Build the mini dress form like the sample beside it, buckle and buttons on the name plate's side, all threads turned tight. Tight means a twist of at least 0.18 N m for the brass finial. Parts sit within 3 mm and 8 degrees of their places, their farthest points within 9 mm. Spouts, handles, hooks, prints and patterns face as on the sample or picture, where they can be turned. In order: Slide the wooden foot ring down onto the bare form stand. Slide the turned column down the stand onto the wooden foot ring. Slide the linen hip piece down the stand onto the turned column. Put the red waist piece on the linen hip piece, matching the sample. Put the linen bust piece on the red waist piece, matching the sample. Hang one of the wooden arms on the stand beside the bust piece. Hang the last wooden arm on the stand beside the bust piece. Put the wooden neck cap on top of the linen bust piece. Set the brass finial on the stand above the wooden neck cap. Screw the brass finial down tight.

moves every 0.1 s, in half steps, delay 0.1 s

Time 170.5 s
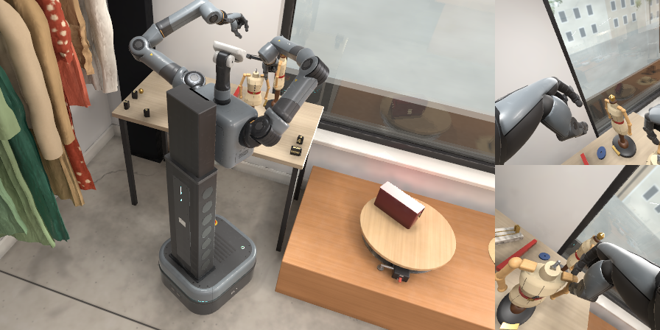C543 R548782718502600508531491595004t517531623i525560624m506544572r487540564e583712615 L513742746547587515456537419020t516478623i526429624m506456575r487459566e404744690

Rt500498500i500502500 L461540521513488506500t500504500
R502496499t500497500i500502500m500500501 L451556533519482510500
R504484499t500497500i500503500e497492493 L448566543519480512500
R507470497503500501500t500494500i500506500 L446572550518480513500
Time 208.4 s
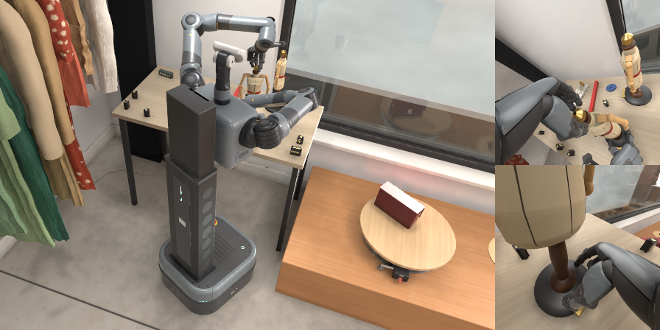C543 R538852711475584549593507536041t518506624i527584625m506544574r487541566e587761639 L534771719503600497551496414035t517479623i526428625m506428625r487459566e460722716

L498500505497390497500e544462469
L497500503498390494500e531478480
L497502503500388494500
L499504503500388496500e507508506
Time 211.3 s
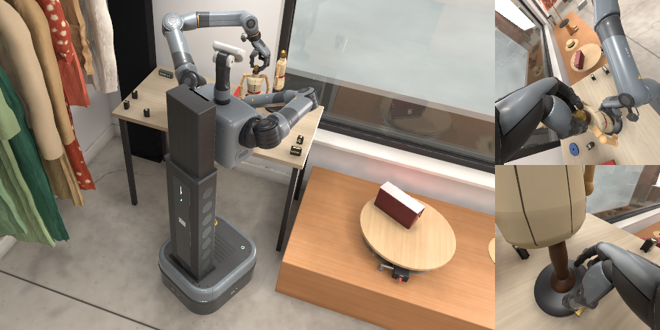C543 R538852711475584549593507536041t518506624i527584625m506544574r487541566e587761639 L535771718480598505404479518023t517476624i525436625m506436625r487459567e436724711

Li500505500
Lt500498500i500501500m500502499
Lt500494499i500502499m500504499r500500499
Lt501490498i500504498m500506498r500500497
Lt501492498m500505498
L500502504498520501500t501493499r500500497
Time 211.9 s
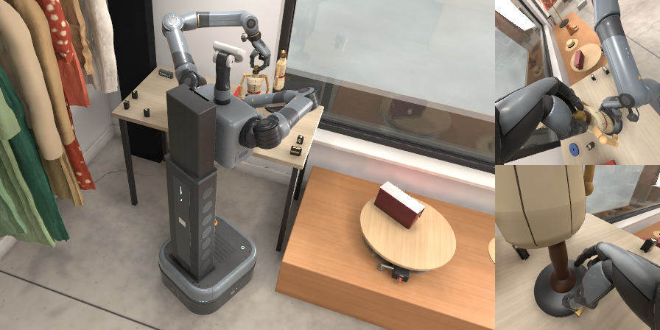C543 R538852711475584549593507536041t518506624i527584625m506544574r487541566e587761639 L535771718480598505404479518021t517475623i525439625m506438625r487459565e437724711

L498504505497548499500r500500497
L497504503500574500500t500494499r500500497
L497504503500596500500t499493499r500500497
L497504503498606501500t499492498i500505498m500505498r500500497
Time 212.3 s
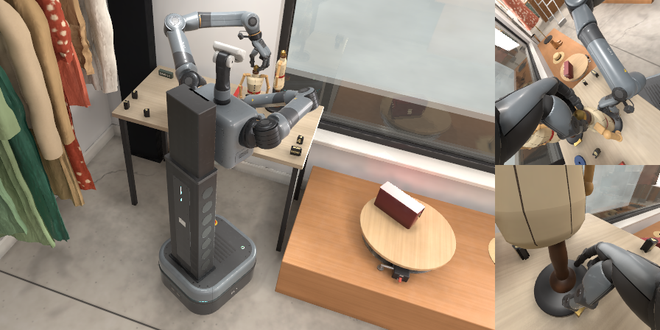C543 R538852711475583549593507536041t518506624i527584625m506544574r487541566e587761639 L534771718482598511414479547020t518475623i525439624m506438625r487459561e439725713

L496504506498608501500t499491498i500506498m500506498e556494513
L496502506500610500500t498491498r500499498
L498502507500610500500t498492498r500499498
L498504507501608502500
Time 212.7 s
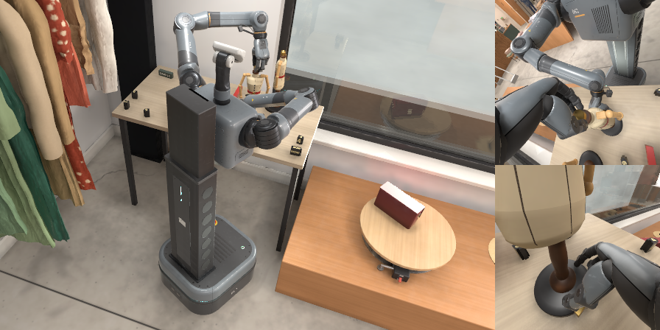C543 R538852711475583549593507536041t518506624i527584625m506544574r487541566e587761639 L533771718496598520475479594019t518474623i525438624m506438625r487459558e450725716

L499504509501608502500e552492502
L499502509501610502500e544490498
L501502508501610502500r500499499e537492497
L503504509500608500500e528492496
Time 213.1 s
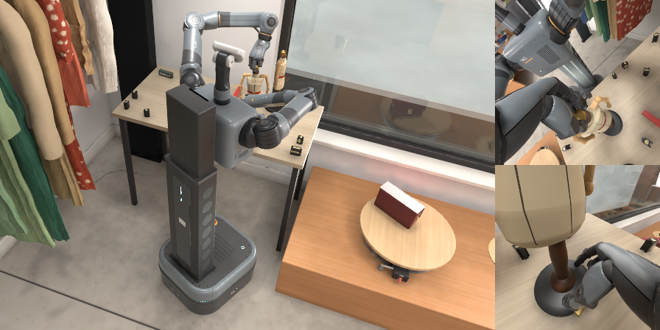C543 R538852711475584549593507536041t519507624i527585625m506544574r487541566e587761639 L533771719512598518552479583019t517474623i525439624m506438625r487458557e461724717

L503502509500608500500e518484491
L505502509503610501500e509466478
L507502506503610501500e497458469
R500516500 L507502506502608499500e486466473
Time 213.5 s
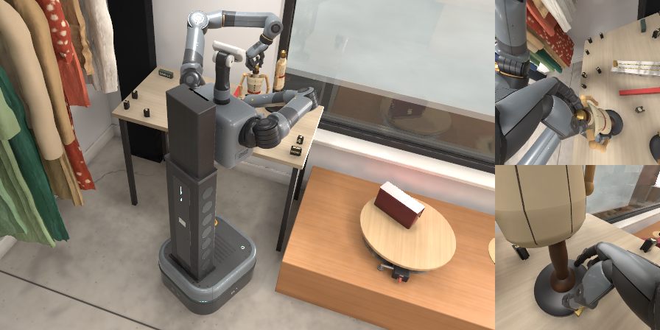C543 R538852711475584549593507536041t519507624i527585625m506544574r487541566e587761640 L533771720521598504596479519019t517474623i525439624m506437625r486457556e464720714

L507502506500608500500e474484486
L507502506500610500500e466498495
L508502504500610500500e458506501
L507502502502610499500
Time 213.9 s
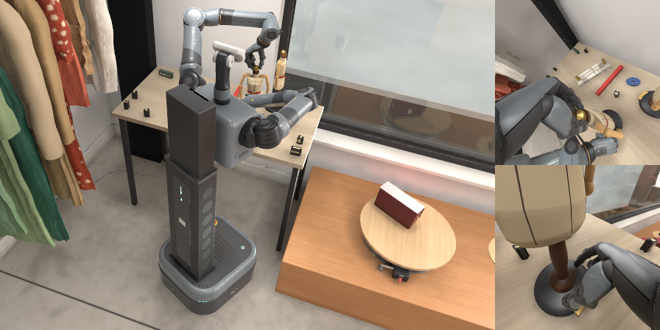C543 R538852711475584549593507536041t519506624i527584625m506544574r487541566e587761640 L534771720517598487580479444019t517474623i525439624m506438625r486457556e459716711

L509502501502610499500
L508502499500610500500
L506502500500610500500
L506502498499598498500
